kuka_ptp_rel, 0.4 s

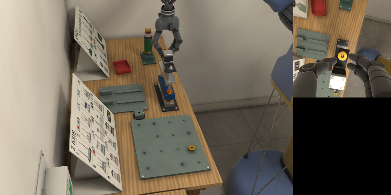R joints 136 42 -128 117 -72 27 -30, 673 -269 235, -1 0 -100, -99 -14 1, 31, tips 0 -26 177, 15 28 178, -15 26 178. Torso joints 554. Base. Camera 960 935 976, -12 -76 -64, -99 16 0

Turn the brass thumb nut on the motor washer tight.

PTP_REL {A1 0.25, A2 1.64, A3 -2.28, A4 -3.36, A5 -1.14, A6 -0.18, A7 -5.71}
GRIP(28.9)
SET_thumb({thumb_x 0.0, thumb_y 1.0, thumb_z -0.4})
SET_middle({middle_x 0.0, middle_y 1.4, middle_z 1.2})
SET_base({forward 0.3, left 0.3, turn_left 0.18})
